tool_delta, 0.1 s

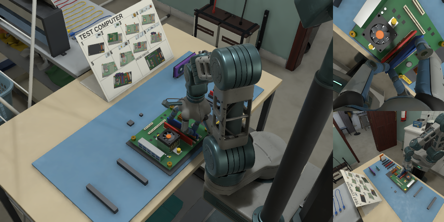R 99 973 853, 0 100 0, 66 0 75, 0, tips 0 -9 156, 97 0 156, 0 9 156, -98 0 156. Base. Camera 1070, 0 72 70, 100 -1 0

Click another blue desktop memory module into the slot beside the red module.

R499500501499501500500t500525482i501500500m500461466r500500500
